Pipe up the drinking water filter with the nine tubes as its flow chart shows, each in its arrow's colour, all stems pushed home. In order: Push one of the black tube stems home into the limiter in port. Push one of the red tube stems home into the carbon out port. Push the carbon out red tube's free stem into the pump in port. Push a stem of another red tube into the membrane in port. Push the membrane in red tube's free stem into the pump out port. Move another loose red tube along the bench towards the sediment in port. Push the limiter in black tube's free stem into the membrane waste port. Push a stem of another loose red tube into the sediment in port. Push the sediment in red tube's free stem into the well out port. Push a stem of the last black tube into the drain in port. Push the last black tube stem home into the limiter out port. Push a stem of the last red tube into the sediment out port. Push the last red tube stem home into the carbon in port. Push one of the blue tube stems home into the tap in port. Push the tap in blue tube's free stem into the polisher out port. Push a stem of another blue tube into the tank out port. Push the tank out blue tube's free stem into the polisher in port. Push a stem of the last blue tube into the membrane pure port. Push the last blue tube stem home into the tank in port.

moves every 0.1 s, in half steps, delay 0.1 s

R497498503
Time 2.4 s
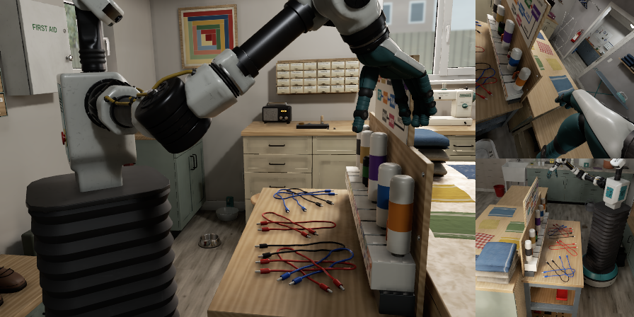C512 R559515414500600500589500545096t515488623i521606624m504606625r487607622l472604602e471508413

Rm500498500
Ri498500500m500481499r500489501l500498501
Ri496500500m500456485r500458494l502476507
Ri495500500m502446462r502437467l506446496
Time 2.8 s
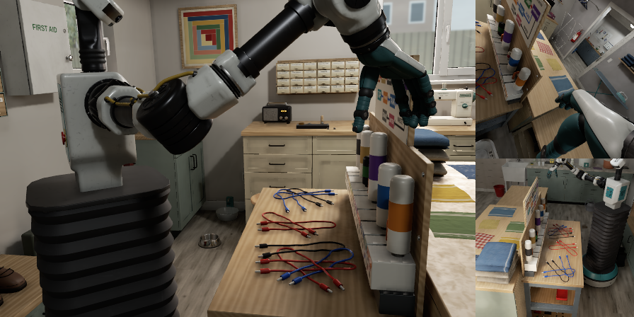C512 R559515414500600500589500545096t515488623i520606624m504593625r487598623l472602604e472508413

Rm502461457r503451448l507440468
Ri498500500m502484470l505463455
Rl501490466
Rm500499494
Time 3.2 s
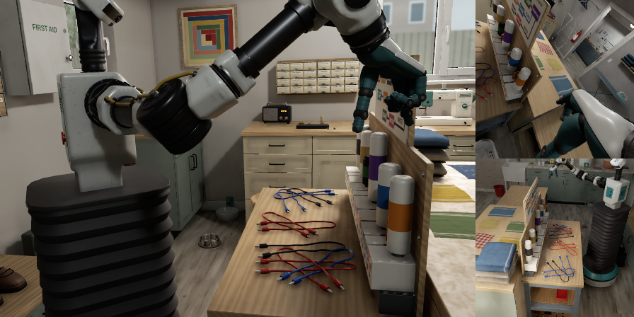C512 R559515414500600500589500545072t515488623i516605624m506544579r490539572l479537569e472508413

Rm500500496r500500498l500502495
R496502507499498502500m500500497r500501496l501501497
R497522521500492506500r500501496
R497556547502480513500r500500498l500500499
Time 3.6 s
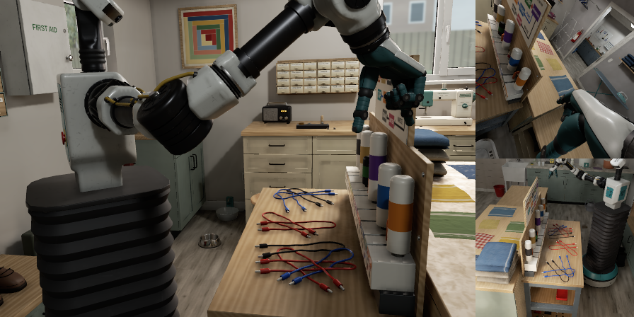C512 R559515414500600500589500545072t515488623i515606624m506544575r490540568l479539560e472509414

R493598579505466522500r500500499
R481632602507452532500
R465664625512442539500
R440682635519434542500
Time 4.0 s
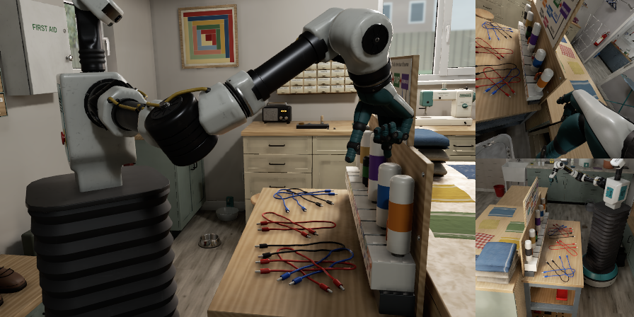C512 R557535429484599502575511565072t515488623i515606624m506544574r490540566l479539560e474514415

R410688636526430546500
R384680630534430547500
R368662618538434545500
R363636602539442541500
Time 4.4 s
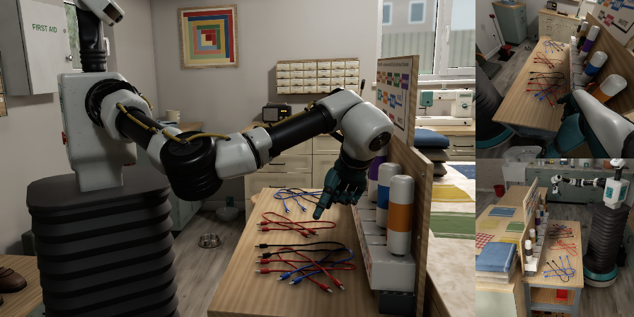C512 R539570454454589504534514593072t515488623i515606624m506544574r490540566l479539560e476531420

R370606581538452535500
R385582565538462530500
R411554545529474522500
R443530527520484514500
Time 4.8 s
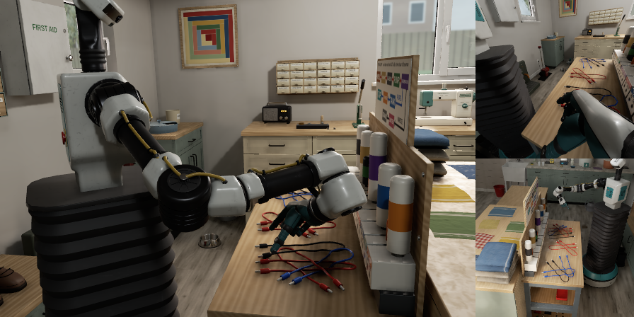C512 R514589469434575507503494600072t515488623i515606624m506544574r490540566l479539560e472547424

R473510514
R490500505
hold
hold
hold
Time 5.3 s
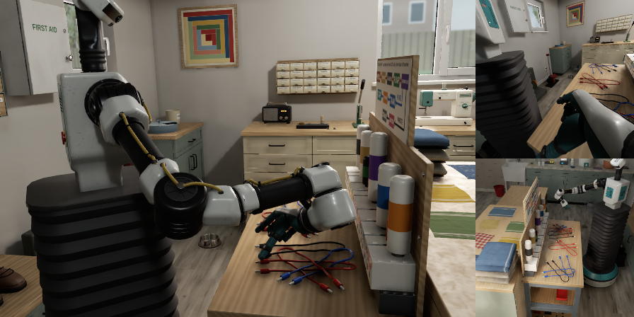C512 R509592471431572508498488599072t515488623i515606624m506544574r490540566l479539560e469551425

hold
R497494503
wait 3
B501501501
B507507503
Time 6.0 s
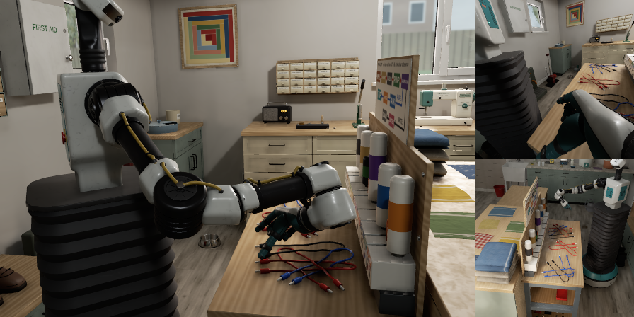C512 R509592472431572508498488599072t515488623i515606624m506544574r490540566l479539560e469551425

B516516506
B525527510
B533536514
B539543517
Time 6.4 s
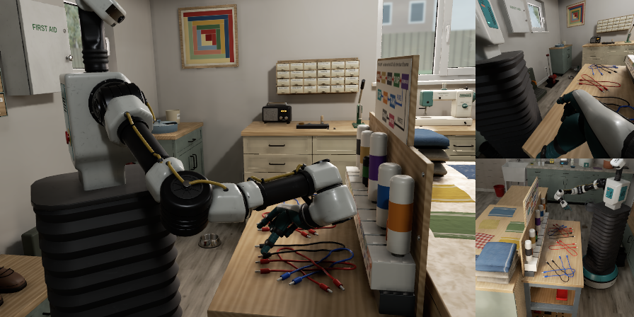C512 R512592479431572507497487599072t515488623i515606624m506544574r490540566l479539560e473551434

B543546519
B545548519
B544548519
B541545518
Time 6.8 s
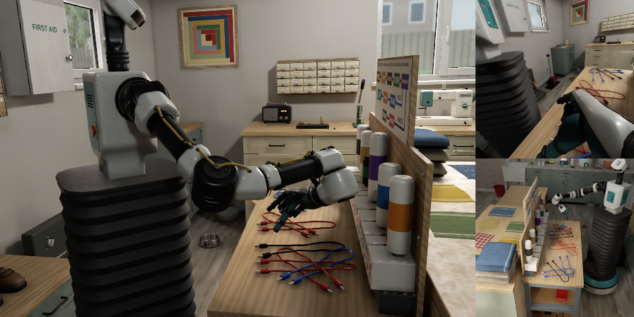C512 R521592512430572503492488599072t515488623i515606624m506544574r490540566l479539560e485551462

B537541517
B531533513
B523525510
B514515506
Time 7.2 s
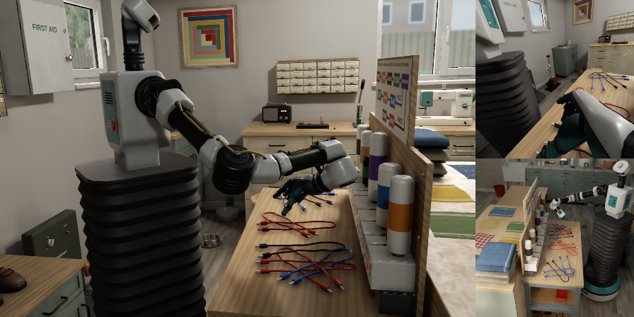C512 R528592540430571499487488598072t515488623i515606624m506544574r490540566l479539560e494551488

hold
hold
hold
R497496503
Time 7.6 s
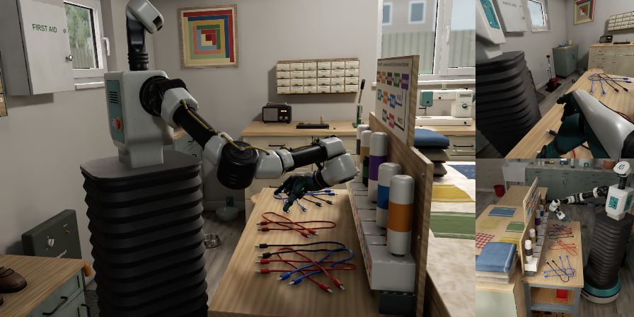C512 R529592545430571499486488598072t515488623i515606624m506544574r490540566l479539560e495550493

hold
hold
hold
hold
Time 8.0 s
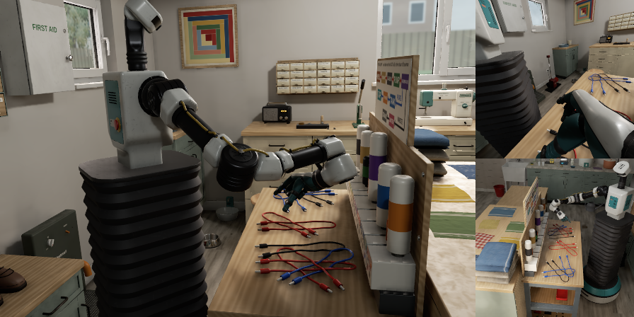C512 R529592545430572499486488598072t515488623i515606624m506544574r490540566l479539560e495551494

hold
R498514499501500493500t500508502i500493502
R497536500502502488500t500512502i500489502
R497562500503502481500t500512501i500487501
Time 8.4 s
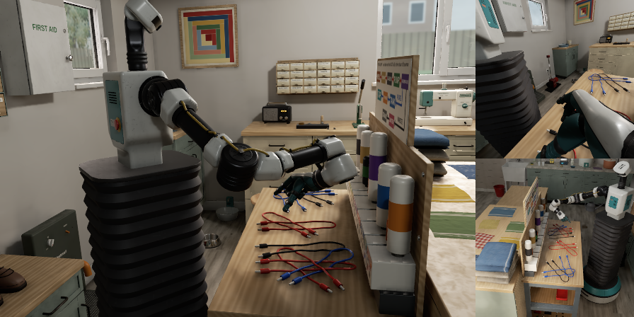C512 R529592545431572499486488598069t515489624i515604624m506544574r490540566l479539560e495551494

R497578497502504476500t500510498i500489495
R498588496503504471500t500509493i500490490
R500588494505504470500t500511486i501488483
R500578497505502473500t501510484i501489487
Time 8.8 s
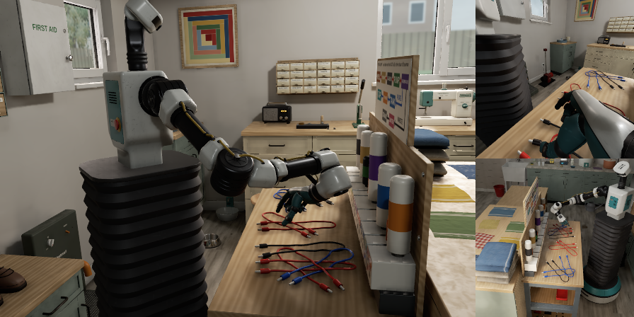C512 R530607544442581502486488598044t515506623i515586621m506544574r490540566l479539560e491554493

R500566497502502476500t501511489i501490493
R498550499501502483500t501512494i501491498
R498538499500502487500t501510498i501495500
R499520502501500493500t501508499i501495500
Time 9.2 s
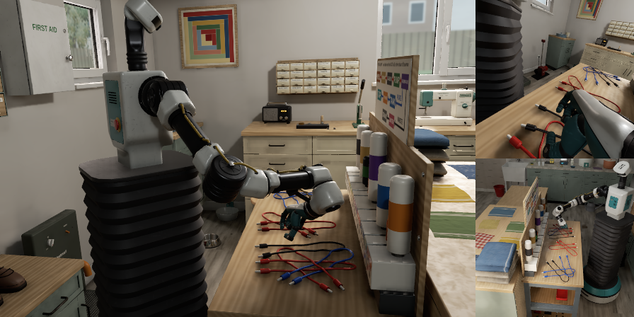C512 R530621544455589505486488598022t517520607i517571608m506544574r490540566l479539560e487558493

R499506502501500496500t499499500i500497499
Rt500505497i502489495m500500498r500500498l500500498
Rt500501500i500498500m501500500r499500500l501500500
Rt501502501m500500501r500500501
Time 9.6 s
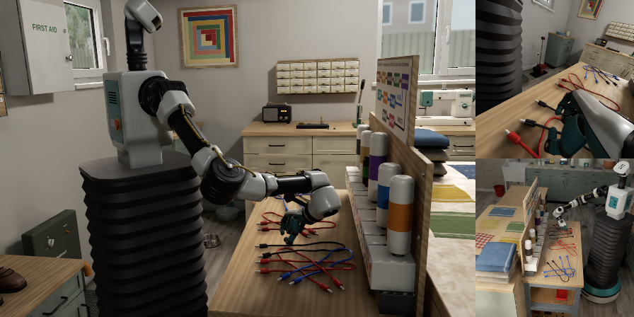C512 R530624544458591506486487598013t517526606i518564606m506544574r490540566l479539559e486559493

R493502502500498497500t501505499i500496499m500500499r500500499l500500499
R482512500500496494500t500500501i499501501m499500500r500501500l500500501
R470524501499494492500r500500501l500500501
R463534500501494490500t500497501m500500501r500500501l500500501
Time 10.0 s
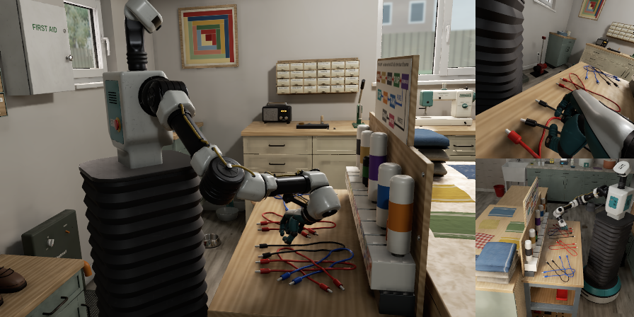C512 R529625544460591505485488598006t518531605i518561606m506544573r490540565l479539559e485559492

R465538501502494488500t500499500i500502500
R472538499502494491500
R482532500501496493500
R489528501
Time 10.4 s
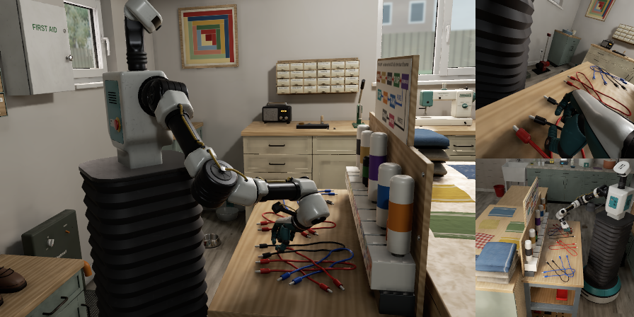C512 R523632543465594504480488597011t517528606i518566608m506544574r490540566l478539560e480560490

R496520502
R499510502500498500500
hold
hold
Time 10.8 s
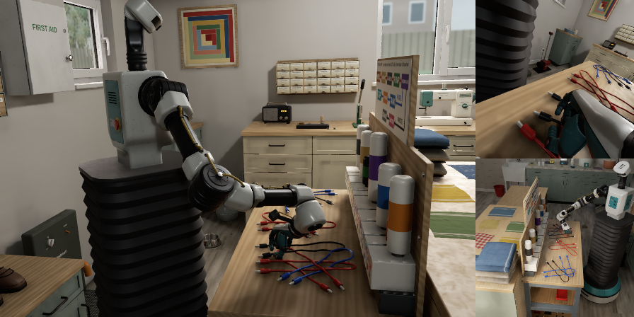C512 R522637543467594504479488597011t518528606i518566608m506544574r490540566l478539560e478563492

R499496502
hold
Rt500505500i500495500
hold
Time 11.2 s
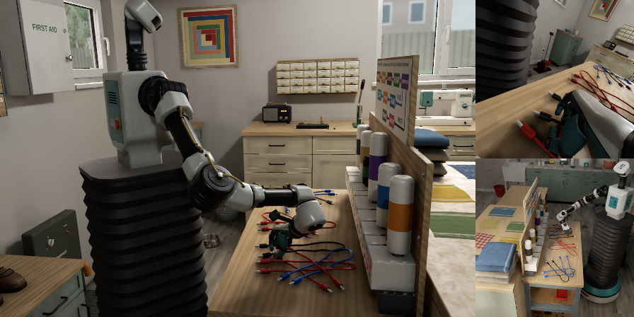C512 R522637543467594504478488597011t518528606i518566608m506544574r490540566l478539560e479564492

Ri500495500
Ri501495500
Rt500501500i501495500
Rt500502500i501495500
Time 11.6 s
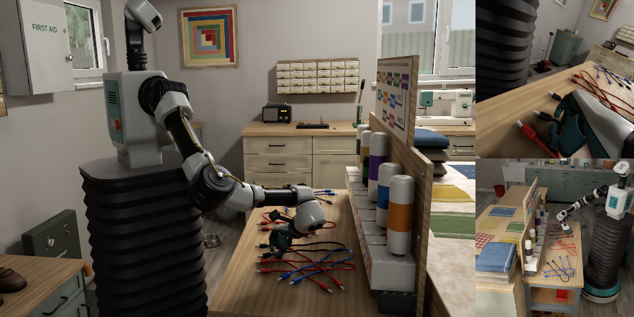C512 R522637543467594504478488597003t518533606i518560608m506543574r490540566l478539560e479564492

Rt500503500i500495500
Rt500503500i500495500
Rt500503500i500496500
Rt500503500
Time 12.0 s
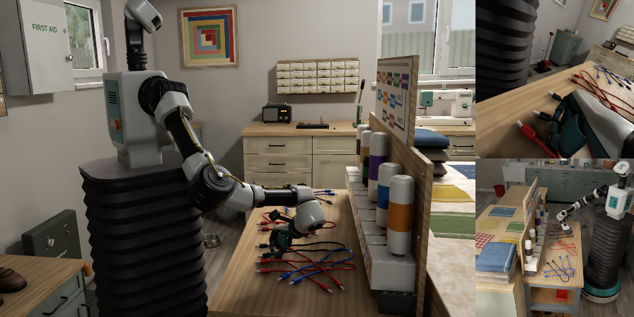C512 R522637543467594504478488597000t518536607i519554608m506543574r490540566l478539560e479564492

Rt500503500i501495499
Rt500504500
Rt500505499i501496498
Rt500505499
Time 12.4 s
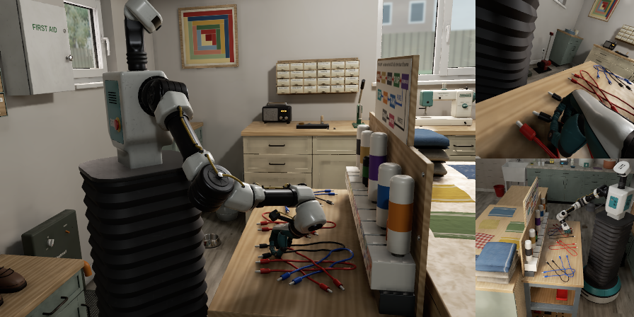C512 R522637543467594504478488597000t518539607i520550608m506543574r490540566l478539560e479564492

Rt500506499i500497498
hold
Rt500506499
Rt501502498i501498498
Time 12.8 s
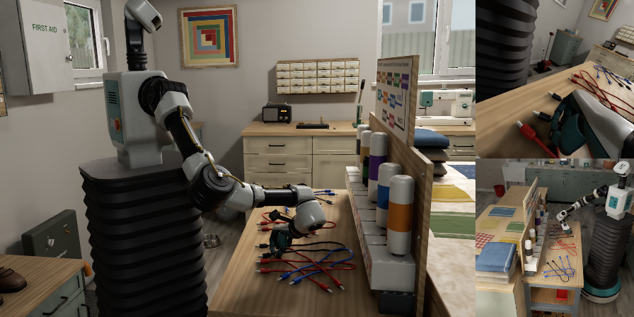C512 R522637543467594504478488597000t517541608i519551609m506544574r490540566l478539560e479564492

R499494502t502509494i502492494m500500499r500500498l500500499
R502476501t504518487i504483487m500500497r500500497l501500497
R503454500497502500500t505526479i506477479r500500497
R507432498490510502500t506528477i507475477m500500497r500500497l501501497
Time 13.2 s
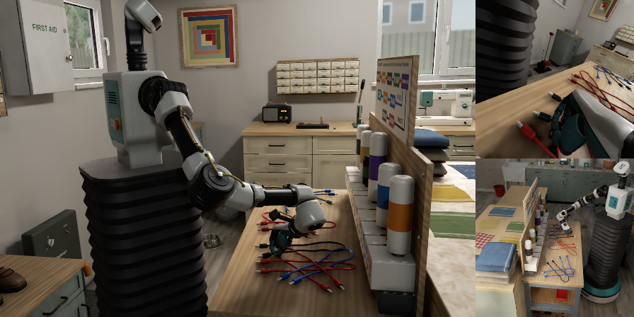C512 R522636543467594504478488597000t517542607i519551608m506544573r490540565l479539559e479563491

R509424492479520506500t506527477m500500497r500500497l501500497
R515432489467532511500t503516488i503486489m500500497r500500497l500500498
R519450487460540513500t502511492i502490493m500500497r500500497l500500498
R523472488457546513500t502509493i502492494m500500497r500501497l500500498
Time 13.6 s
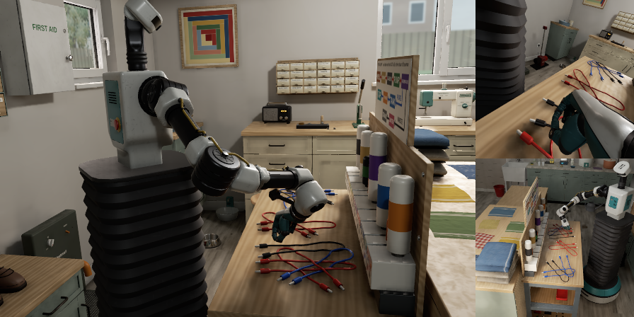C512 R524623541464593497490500599000t517543607i519551608m506544569r490540561l479539555e483548483

R525482490458550512500t502508493m500500497l500501498
R525490490460552510500t501506494i502494495m500500497r500501497l500501498
R523494491461554509500t500502497i501499498m500500497l500501498
R524496494464556506500t500500499i500501500m500500497r500501498l500501498
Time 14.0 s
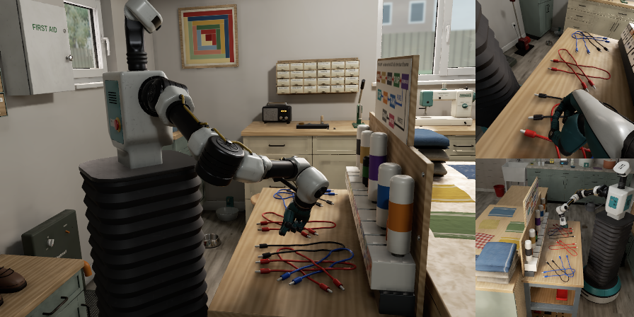C512 R528619538453587485519527594000t517541606i520551607m506544565r490541558l479540552e485543481

R527496496466558503500m500501500r499502500l500501500
R527498496469558500500m500500502r499501502l500500502
R527498499470560498500m500500504r500500503
R526498501470560498500l501499502
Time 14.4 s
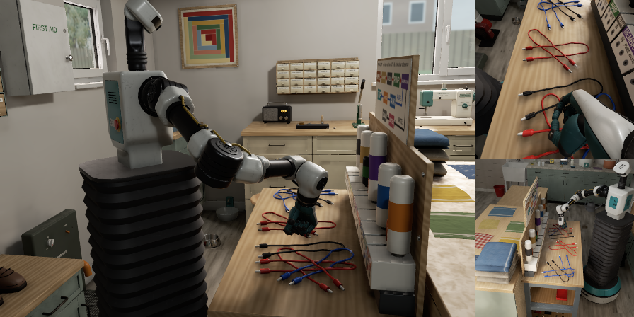C512 R533619537445582485550547573000t517541605i520553607m506544564r490542557l478541552e485545482

R526496501471556497500m500500502r500499502
R517496501480538499500t500501499l501499501
Rt500502499m500500501
Rl500500501
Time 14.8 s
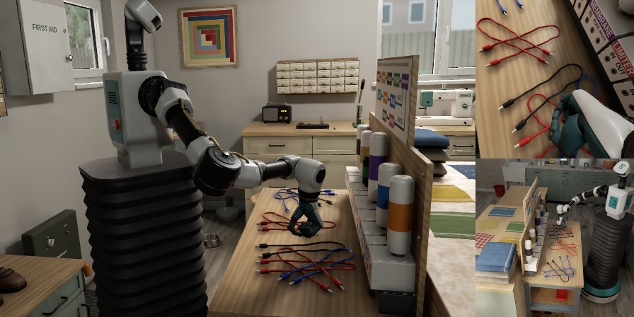C512 R538619537442581491571556542000t517540605i520553607m506544567r490541560l479540554e483551485

Ri500499499
hold
R506498502496512499500
R516498503486532498500
R526496504481552497500i500498500
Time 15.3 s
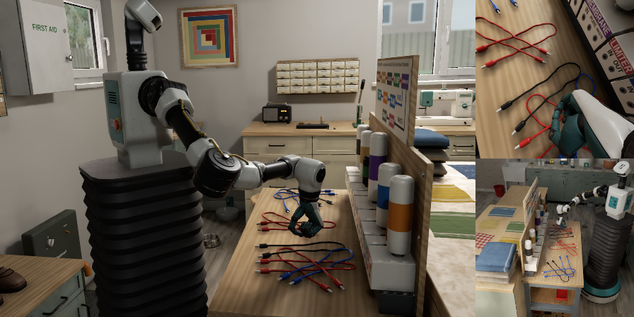C512 R538619537441581492573557539000t517541605i520553607m506544568r490541560l478540555e483552485

R530496505480562496500
R531496503480562493500
R531498503481562492500
R531496503481562489500
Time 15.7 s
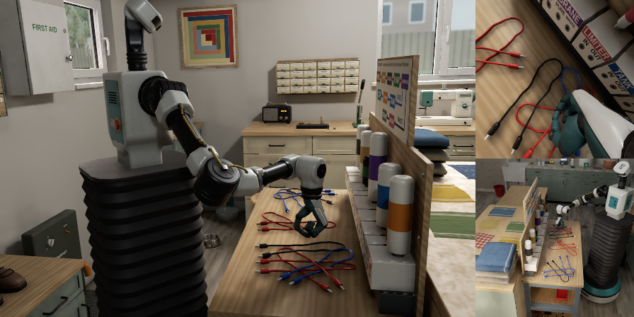C512 R543619537442582503582558503000t517541605i520552607m506544568r490541560l478540555e482560491

R530496505482562484500
R529496506480562483500
R529498506482562482500
R530498508482560482500
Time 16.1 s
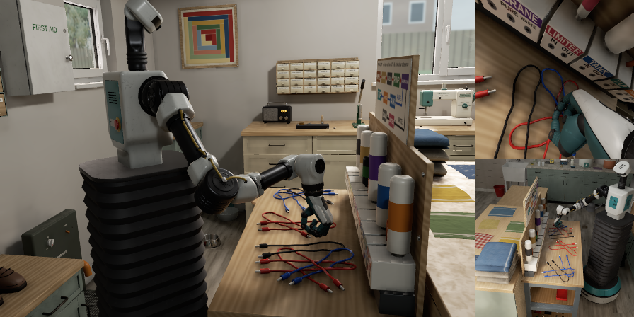C512 R550619538454587515579548463000t517541605i520552608m506544568r490541560l478540555e481569500

R529498506482560482500
R529498506483560480500
R528498508483560477500
R528496508482558474500
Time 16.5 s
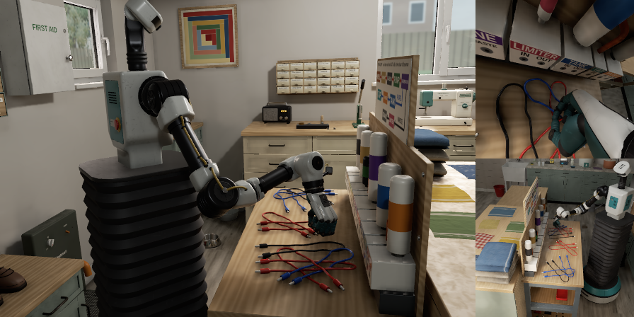C512 R557619540472594520562534429000t517541605i520552608m506544568r490541560l478540555e481577514

R525496508485558471500
R523498507486556467500
R522498508486554464500
R522498508487552463500
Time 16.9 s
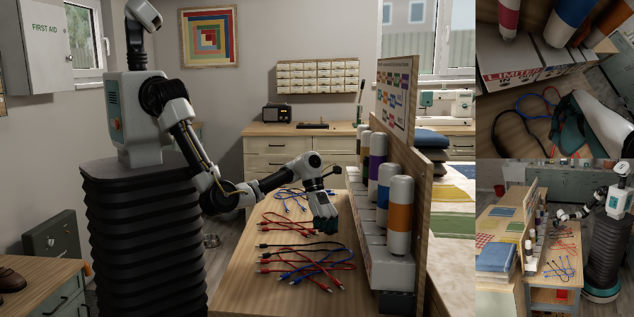C512 R563619541497599517535517408000t517541605i520552608m506544568r490541560l478540555e481582527

R519498508489550464500
R516498509489544467500
R513498509489538470500
R510498506491530474500
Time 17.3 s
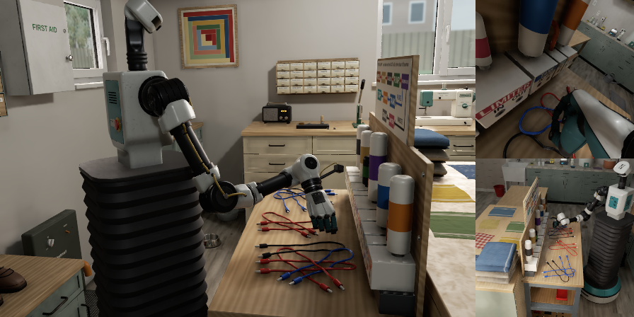C512 R568619542523597506505505400000t517541605i520552608m506544568r490541560l478540555e480585537

R506498505493522481500
R503498503495514488500
hold
hold
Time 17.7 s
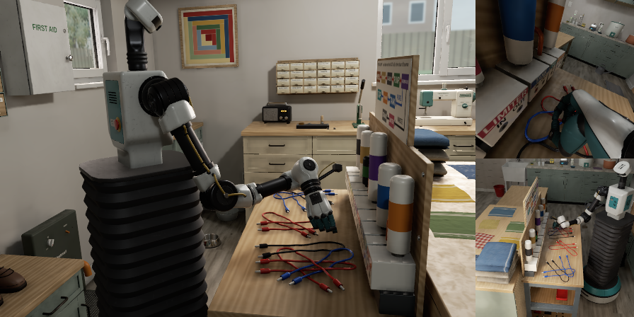C512 R570619542536593496489500401000t517541605i520552608m506544568r490541560l478540555e480585543

hold
R490480502
R480464504
R478456505
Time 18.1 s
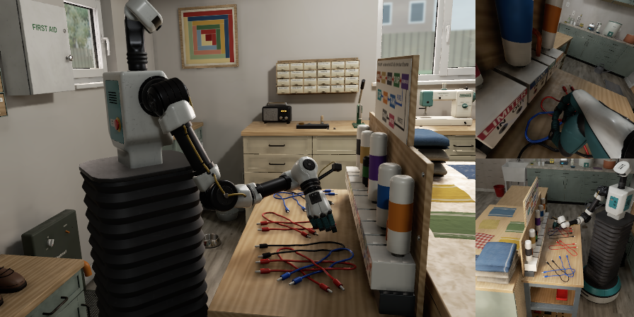C512 R570618542537593495488500401000t517541605i520552608m506544568r490541560l478540555e480586543

R480462504
R487474502
hold
hold
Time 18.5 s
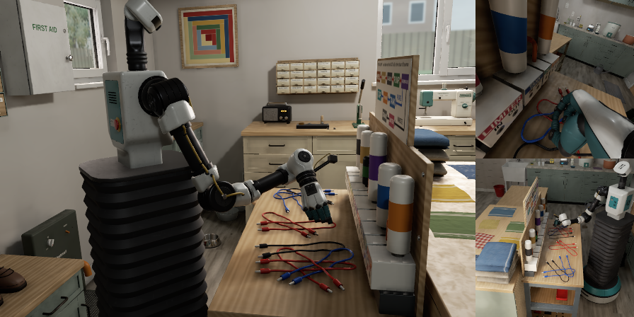C512 R567612543537593496488500401000t517541605i520552608m506544568r490541560l478540555e479586542

R499498502
hold
R496498502503496500500t501501500i500500499m500500501r500500501
R490500502507486501500t501495501i500506500m500500503r500500502l500500502
R484502500513472506500t500488501i499513501m500500505
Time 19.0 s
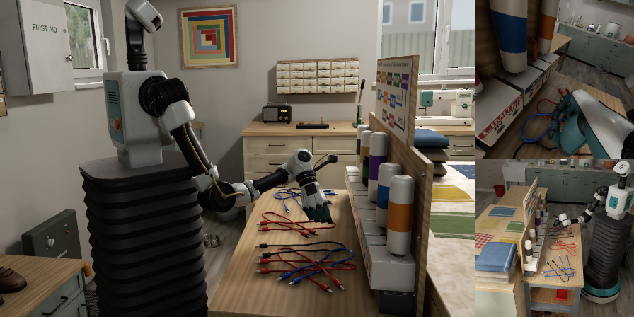C512 R566612543537593497490501401000t517541606i520553607m506544568r490541561l478540555e479586542

R480504499519458508500t500487501i498513501m500500505r500500502
R477506499524448512500i498508500r500500502l500500502
R474506499525442514500r500500502
R476506501524438515500t500499500r500500502
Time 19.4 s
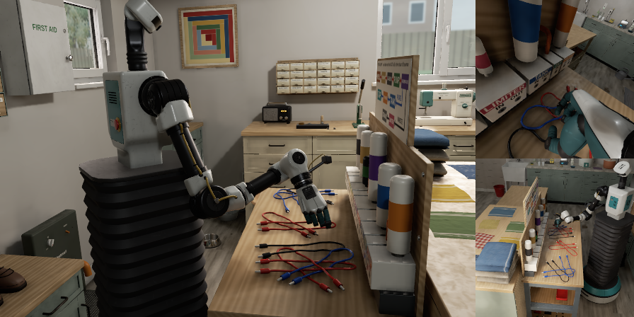C512 R563614543529594518517514402013t517528607i518566608m506544574r490541563l478540558e474586530

R476506501521436515500r500500502l501500501
R477506502518436516500t500501500
R475508502518436516500i500499500r500499501l501499501
R476508503518436516500
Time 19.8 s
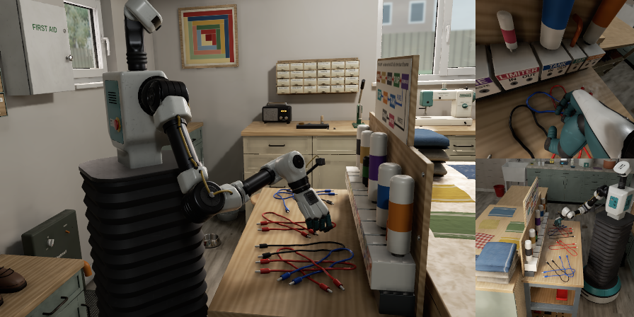C512 R557615544507592538553529420013t517527607i518567608m506544574r490541566l479540559e471577506

R476508503518436516500
R479506503518436516500
R479508500517436514500
R480508502517436514500
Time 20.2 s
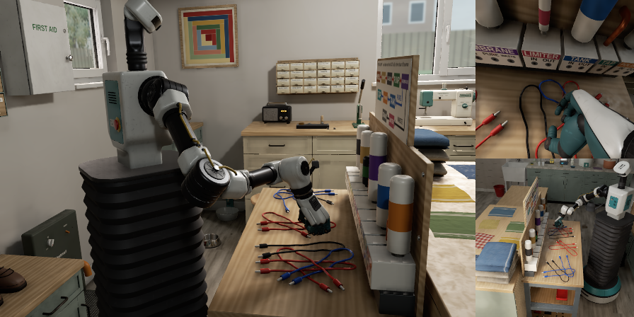C512 R552617545480586546577543453012t517528607i518566608m506544574r490540566l479539560e476558486

R480508502518436513500
R480508502521436513500
R480508502522438511500
R479508503522438511500
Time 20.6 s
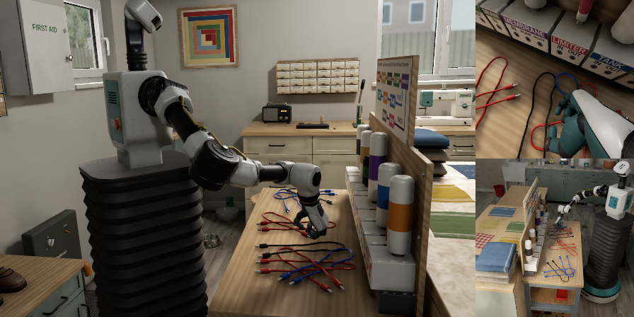C512 R547619544454578542584553493012t517528607i518566608m506544574r490540566l479539560e482546481

R478510505522436508500
R475510505520434504500
R475508505517432499500
R475508505515434495500
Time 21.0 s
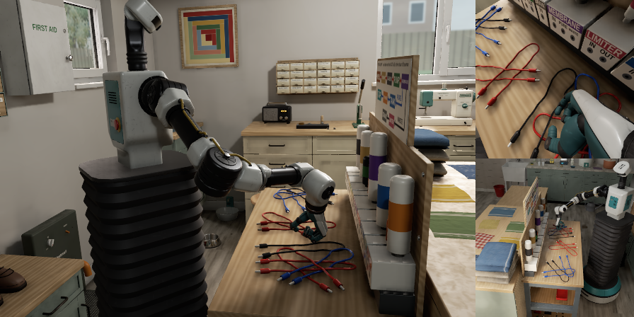C512 R542621544435570529576555535012t517528607i518566608m506544574r490540566l479539560e484551485

R475508505515434489500
R475508505517436486500
R473508504520436480500
R475508505523438480500
